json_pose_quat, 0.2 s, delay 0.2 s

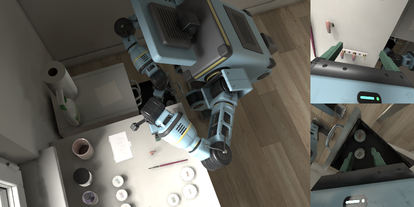R 354 54 429, -10 10 -99, 64 77 1, 52. L 491 315 801, 0 0 -100, 0 -100 0, 110. Camera 601 707 2152, -10 -34 -94, -95 31 -1
{"right": {"position": [0.354, 0.054, 0.429], "rotation": [0.066, -0.338, -0.938, -0.031], "gripper": 0.052}, "left": {"position": [0.491, 0.315, 0.801], "rotation": [0.000, -1.000, 0.000, -0.001], "gripper": 0.110}}

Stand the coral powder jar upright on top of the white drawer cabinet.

{"right": {"position": [0.353, 0.054, 0.429], "rotation": [0.065, -0.338, -0.938, -0.031], "gripper": 0.055}}
